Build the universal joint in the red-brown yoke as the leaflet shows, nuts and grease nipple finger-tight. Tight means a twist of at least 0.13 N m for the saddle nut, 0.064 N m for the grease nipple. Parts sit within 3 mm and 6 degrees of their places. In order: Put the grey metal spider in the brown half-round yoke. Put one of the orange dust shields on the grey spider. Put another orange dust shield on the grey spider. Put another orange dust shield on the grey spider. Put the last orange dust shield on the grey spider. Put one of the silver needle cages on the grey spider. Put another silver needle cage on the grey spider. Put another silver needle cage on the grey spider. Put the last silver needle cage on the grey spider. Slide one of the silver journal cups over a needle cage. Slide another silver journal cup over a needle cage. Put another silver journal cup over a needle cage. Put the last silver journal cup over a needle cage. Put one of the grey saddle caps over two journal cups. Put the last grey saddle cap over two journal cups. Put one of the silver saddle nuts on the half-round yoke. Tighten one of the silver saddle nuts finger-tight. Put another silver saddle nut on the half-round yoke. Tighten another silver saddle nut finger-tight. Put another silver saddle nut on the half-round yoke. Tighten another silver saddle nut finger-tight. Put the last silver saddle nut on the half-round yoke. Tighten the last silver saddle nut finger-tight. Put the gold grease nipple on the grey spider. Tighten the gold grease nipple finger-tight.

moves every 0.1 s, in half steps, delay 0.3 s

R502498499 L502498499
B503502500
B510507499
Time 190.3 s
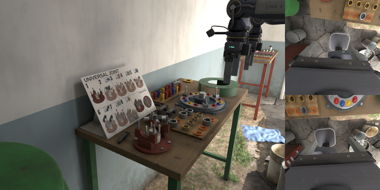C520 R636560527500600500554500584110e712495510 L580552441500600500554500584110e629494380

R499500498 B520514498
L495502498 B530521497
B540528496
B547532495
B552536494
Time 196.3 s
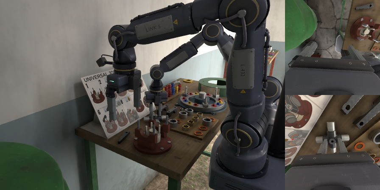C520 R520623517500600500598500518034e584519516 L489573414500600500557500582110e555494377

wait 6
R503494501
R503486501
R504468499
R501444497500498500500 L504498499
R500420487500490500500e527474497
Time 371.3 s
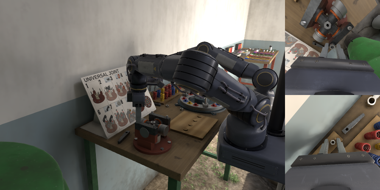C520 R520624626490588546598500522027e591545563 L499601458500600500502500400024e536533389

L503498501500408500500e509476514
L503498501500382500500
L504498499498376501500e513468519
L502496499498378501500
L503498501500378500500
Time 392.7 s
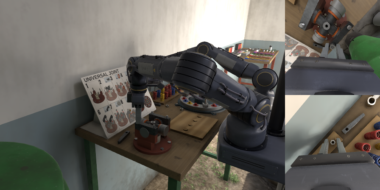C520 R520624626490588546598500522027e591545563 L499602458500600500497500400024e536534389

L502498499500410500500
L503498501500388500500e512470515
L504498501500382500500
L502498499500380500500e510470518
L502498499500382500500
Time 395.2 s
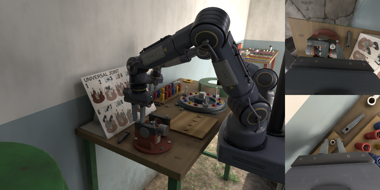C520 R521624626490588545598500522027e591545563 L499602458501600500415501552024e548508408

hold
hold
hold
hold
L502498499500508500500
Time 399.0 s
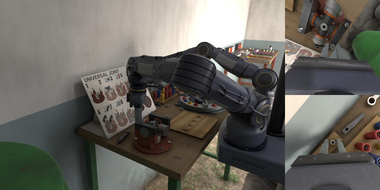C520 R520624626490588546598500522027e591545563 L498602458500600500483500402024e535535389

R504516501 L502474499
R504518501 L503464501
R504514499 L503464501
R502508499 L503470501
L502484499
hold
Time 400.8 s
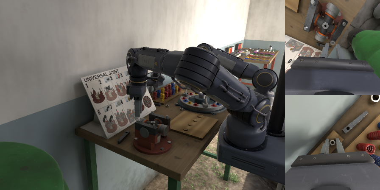C520 R521628626490588545597500523019e591547564 L498595458500600500483500402024e537531389

R502490499 L501498496500480500500e499500498
R503476497 L499498490500458500500
R504458494 L494500483500430500500
R509440482e515460495 L495500479500410500500e518476502
R515426465e523438486 L492498477500400500500e518474504
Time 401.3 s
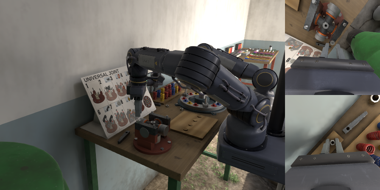C520 R521627626490588545597500523019e591546564 L498595457500600500489500401024e538531389

R520424438e528422471 L492498477500398500500e519474506
R523428414500498500500e530416460 L491498475498396501500e518474509
R519438391497490497500 L492498477498398501500e518476509
R512446379494478496500 L492500477500396500500e516474509
R507456375494466494500 L492500477500398500500e516476509
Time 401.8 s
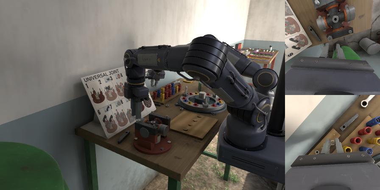C520 R523612619489588546597500523019e596532560 L496595452500600500561500421024e542524390

R501462370491456493500 L494500477500398500500e515478512
R498468367491450493500 L494498477500396500500e515480512
R496470368492450494500 L492498477498396501500e513480512
R493474367492448496500 L492498477498398501500e511482513
R491476367492448496500 L493500479500398500500e508486512
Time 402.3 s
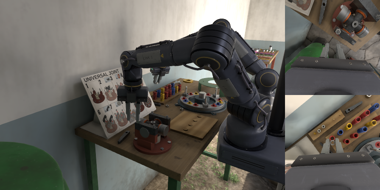C520 R525599588483591539590498544019e606514550 L493595446500600500600500500024e547518392

R489478366493446498500 L492500477500396500500e508486512
R489480368494448502500 L494500477500398500500e508488510
R489482366497448503500 L493498479500398500500e508488510
R489484366498448505500 L493498479498400501500e506490511
R487486367498448507500 L494498483498416501500e503492508
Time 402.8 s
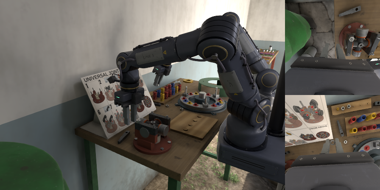C520 R522592554472593523560499580019e611507545 L491596440501600500561500580024e550513395

R486490365498448507500 L498498488500440500500
R485492367501450508500 L500498494501468502500
R485496367501450510500 L501500497500486500500
R486502369502456512500 L502498499
R485512374501466510500 L502498499500500500500
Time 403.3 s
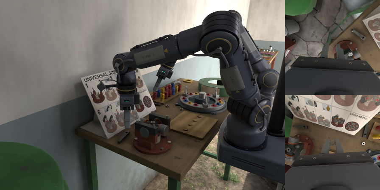C520 R518589519461592505518502598019e610506540 L489596436501600500488500599024e552511397

R487526384500478506500
R491538414499490504500
R496538446
R500528475
R501514496500500500500
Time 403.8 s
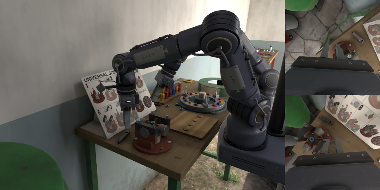C520 R514591486455589492484500599019e602509530 L488596435501600500482500598024e552511398

R503506501
hold
hold
hold
hold
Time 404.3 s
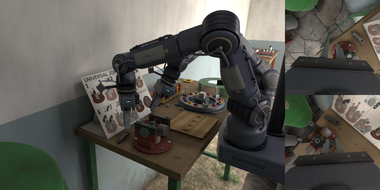C520 R513598479454588492482500598019e598511524 L488596435501600500482500598024e552511398

R503498503
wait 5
R502502499
R502504499499500498500
R502506499
R503506501
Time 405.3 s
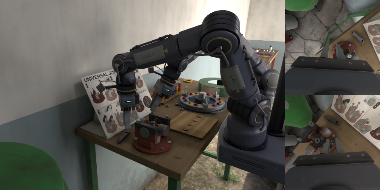C520 R513598479454589492482500598019e598511525 L488596435501600500482500598024e552511398

R504506501
R504506501
R504506501
hold
hold
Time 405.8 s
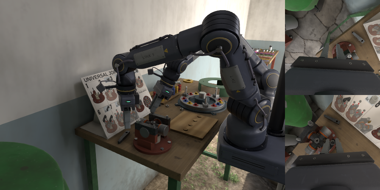C520 R513600479455589491482500598019e597512524 L488596435501600500482500598024e552511398

R504502501502500499510
R504502501502500499508
hold
hold
hold
hold
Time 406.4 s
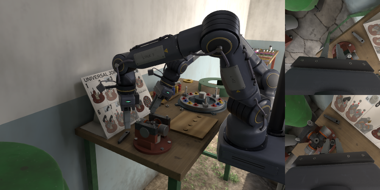C520 R513601479455589492482500598024e597512524 L488596435501600500482500598024e552511398

R502494499
R502490499
R503478501e502500512 L507496508500494500500
R503462503e510496516 L516492520500480500500
R504446518 L528488543500460500500
R507438538 L540482566500436500500
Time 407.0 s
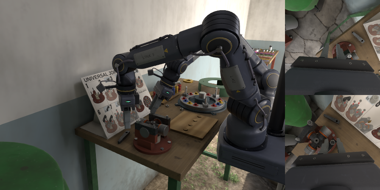C520 R513600479455589492482500598027e597512524 L488596435501600500482500598024e552511398

R510446571 L551478584500422500500
R513462602498502501500 L553478590500414500500
R515482622 L553482591500412500500e498488530
R516494630500504500500 L553486591500412500500e493492528
R516504628500504500500 L552492588500414500500e488496532
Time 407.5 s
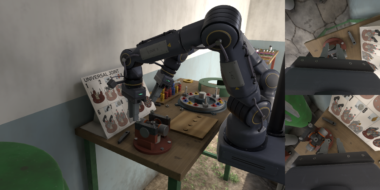C520 R514588487455589492482500598027e602509531 L496593448501600500444500583024e554507403

R512508631500506500500 L551500586500412500500e485498535
R512512629 L546514575500422500500e478502535
R511516628503504501500 L536526559500434500500e475506532
R509518628501506502500 L524532538500454500500e478508523
R509520626500506500500 L515526518500476500500
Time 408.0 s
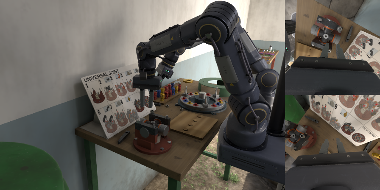C520 R517587519455589493486501599027e613508549 L509590470500600500402500520024e552504411

R507522627500504500500 L506514506
R505526628500504500500 L502506499
R504530630501506502500
R500532625501506502500
R495536623
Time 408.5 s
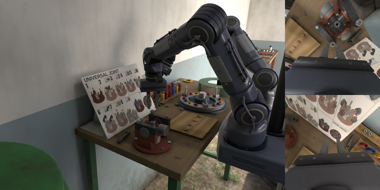C520 R519592552454589495489500599027e619513562 L514597480500600500401500485024e548506417

R489540620500504500500
R481548615500504500500 L502498499
R471558610503504501500
R462566590
R457566560
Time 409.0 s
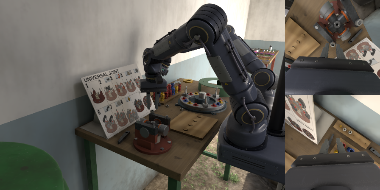C520 R518601585454588496493501600027e619525575 L514597480500600500401500486024e548506417

R461560533
R472552512
R484538502
R493524498
R497510499
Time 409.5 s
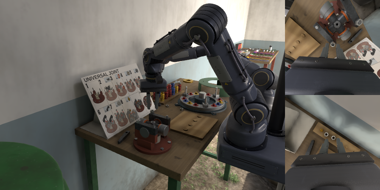C520 R509617605453588497494500600027e608546580 L514597480500600500401500486024e548506417

R499504498
hold
hold
hold
hold
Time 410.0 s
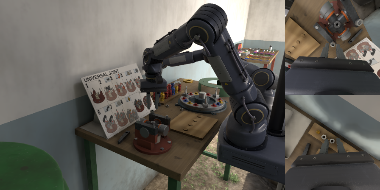C520 R506624606453588498495500600027e605551579 L514597480500600500401500486024e548506417

hold
R501498497
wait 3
L502502499
L502508499
L502516499
L502518499
L502514499
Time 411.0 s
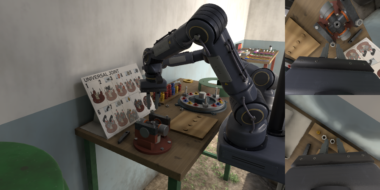C520 R506624605453588498495500600027e604551579 L514597480500600500401500486024e548506417

L502508499
hold
hold
hold
hold
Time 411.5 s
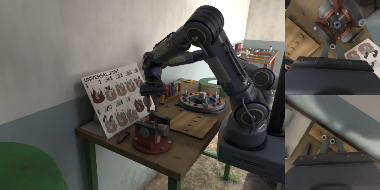C520 R506624605453588498495500600027e604551579 L514601480500600500401500485024e546507418

hold
L501498497
hold
L501498497
hold
hold
L502498499502500499486
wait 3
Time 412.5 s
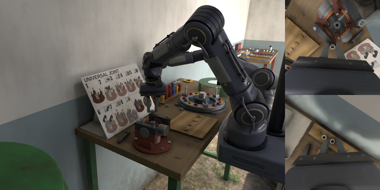C520 R506624605453588498495500600027e604551579 L514601479500600500401500486024e547507417

hold
hold
L502500499501526502500
L502502499501572502493
L502502499500608500500e480520486
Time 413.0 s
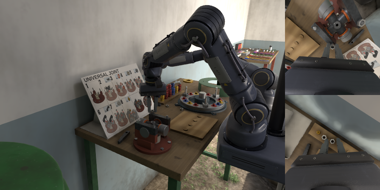C520 R506624605453588498495500600027e604551579 L514601479501600501401501486016e547507417

L504502499500622500500
L504502499500624500500
L504502499500624500500e476524485
R504498499 L504502499500626500500
L504502499500626500500e475528483
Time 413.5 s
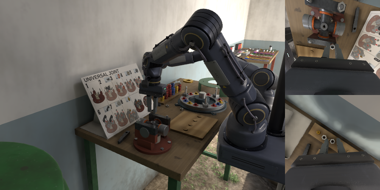C520 R506624605453588498495500600027e604551579 L514601479500600500418500557016e544509415

L504502499500624500500
L504502499500624500500e475532483
L504502499500626500500
L504502499500622500500e473534484
L503500497500624500500
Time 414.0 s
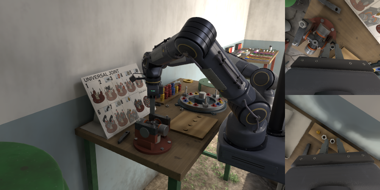C520 R506624605453588498495500600027e605551579 L514601479500600500513500599016e540515411

L503500497500626500500e473538484
L503500497500624500500
L503500497500622500500e474540488
Re499512504 L503500497500624500500
L501500497500624500500
